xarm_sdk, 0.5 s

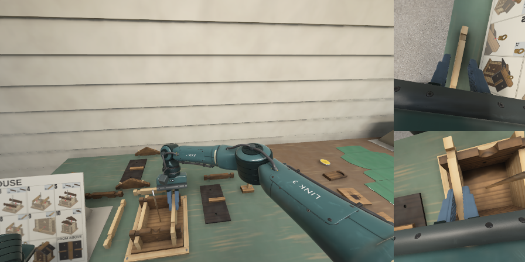R 423 42 101, -51 0 -86, 0 100 0, 13. L 263 467 87, 1 51 -86, 100 -1 0, 32. Base. Head -7 30. Camera 119 -11 603, 86 -10 -49, -12 -99 0
right.set_servo_cartesian([423.4, 42.5, 101.1, -180.0, -30.5, 179.9])
right.set_gripper_position(101)
left.set_servo_cartesian([262.9, 466.5, 86.9, 179.7, -30.3, 89.6])
left.set_gripper_position(248)
base.move(0.0, 0.0, 0.0)
head.move(-6.8, 29.7)

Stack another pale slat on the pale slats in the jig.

right.set_servo_cartesian([423.4, 42.5, 98.1, -180.0, -30.4, 180.0])
right.set_gripper_position(1)
left.set_servo_cartesian([262.9, 466.5, 86.8, 179.7, -30.3, 89.6])
base.move(0.0, -0.1, 0.0)
